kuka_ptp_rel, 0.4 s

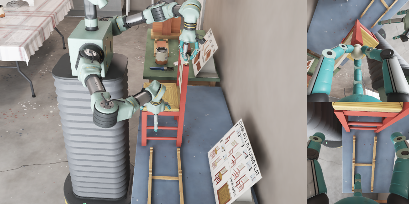R joints 71 70 -79 126 118 -78 99, 373 -235 326, 0 45 -89, 90 -39 -19, 142, tips 0 -82 146, 71 41 146, -70 41 147. L joints 113 -8 -83 52 -124 135 -95, 515 -92 588, -1 0 -100, -32 -95 0, 20, tips 0 16 146, 17 -10 146, -16 -9 146. Torso joints 495. Base. Camera 404 -1494 1244, -3 83 -56, 100 5 2

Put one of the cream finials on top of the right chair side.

R: PTP_REL {A1 0.03, A2 -0.07, A3 -0.01, A4 0.03, A5 -0.03, A6 -0.03, A7 0.13}
L: PTP_REL {A1 -0.54, A2 1.51, A3 0.79, A4 3.92, A5 -0.81, A6 -1.05, A7 2.82}
L: GRIP(19.4)
